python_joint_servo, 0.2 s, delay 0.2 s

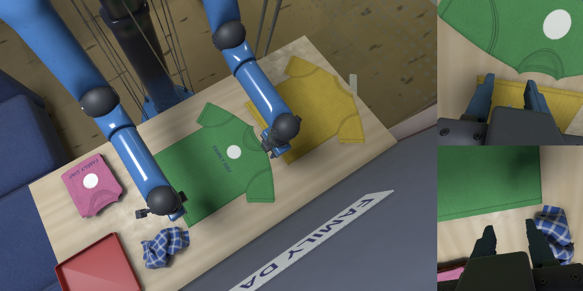R joints -3 27 64 0 -91 -87, 596 -189 146, 0 0 -100, 100 0 0, 45. L joints -3 27 64 0 -91 -87, 596 194 145, 0 0 -100, -100 0 0, 45. Torso joints 840. Base. Camera 708 -89 993, -25 15 -96, 52 85 0
right.servo_j([-0.054, 0.472, 1.124, -0.004, -1.595, -1.519])
right.gripper.move(0.045)
left.servo_j([-0.044, 0.476, 1.116, -0.002, -1.594, -1.522])
left.gripper.move(0.045)
torso.move(0.840)
base.move(0.000, 0.000, 0.000)

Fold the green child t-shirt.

right.servo_j([-0.055, 0.474, 1.132, -0.004, -1.606, -1.518])
left.servo_j([-0.044, 0.476, 1.127, -0.002, -1.606, -1.522])
torso.move(0.828)
